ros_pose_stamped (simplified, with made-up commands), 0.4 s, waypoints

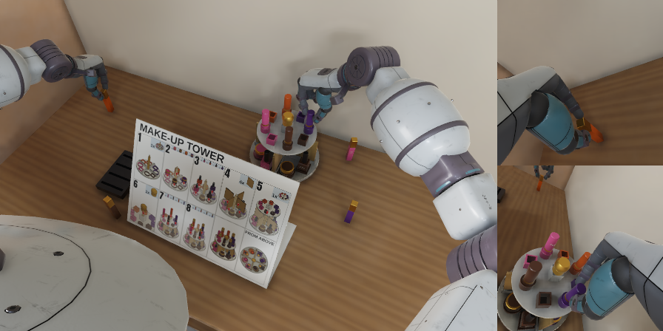R 856 -15 189, 1 3 -100, 45 89 3, 9, tips 21 36 153, 24 75 155, 9 56 79. L 782 653 94, 6 1 -100, -95 -32 -6, 11, tips 21 -36 153, 23 -80 155, 9 -55 93. Base. Camera 134 -163 923, 54 25 -80, 40 -91 -1
right_pose: {position: {x: 0.8563, y: -0.0150, z: 0.1888}, orientation: {x: 0.231, y: 0.973, z: 0.017, w: 0.002}}
right_gripper: {position: 0.0087}
right_thumb: {thumb_x: 0.0213, thumb_y: 0.0363, thumb_z: 0.1531}
right_index: {index_x: 0.0245, index_y: 0.0748, index_z: 0.1551}
right_middle: {middle_x: 0.0089, middle_y: 0.0561, middle_z: 0.0787}
left_pose: {position: {x: 0.7824, y: 0.6529, z: 0.0944}, orientation: {x: -0.811, y: 0.584, z: -0.023, w: 0.022}}
left_gripper: {position: 0.0113}
left_thumb: {thumb_x: 0.0212, thumb_y: -0.0356, thumb_z: 0.1532}
left_index: {index_x: 0.0231, index_y: -0.0802, index_z: 0.1549}
left_middle: {middle_x: 0.0090, middle_y: -0.0545, middle_z: 0.0925}
base: {forward: 0.0000, left: 0.0000, turn_left: 0.000}

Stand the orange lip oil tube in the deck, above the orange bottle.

right_pose: {position: {x: 0.8566, y: -0.0160, z: 0.1993}, orientation: {x: 0.235, y: 0.972, z: 0.017, w: 0.002}}
right_gripper: {position: 0.0193}
right_thumb: {thumb_x: 0.0212, thumb_y: 0.0308, thumb_z: 0.1531}
right_index: {index_x: 0.0225, index_y: 0.0838, index_z: 0.1551}
right_middle: {middle_x: 0.0089, middle_y: 0.0546, middle_z: 0.0882}
left_pose: {position: {x: 0.7824, y: 0.6529, z: 0.0874}, orientation: {x: -0.811, y: 0.585, z: -0.023, w: 0.022}}
left_gripper: {position: 0.0018}
left_thumb: {thumb_x: 0.0214, thumb_y: -0.0420, thumb_z: 0.1532}
left_index: {index_x: 0.0237, index_y: -0.0720, index_z: 0.1550}
left_middle: {middle_x: 0.0089, middle_y: -0.0546, middle_z: 0.0922}
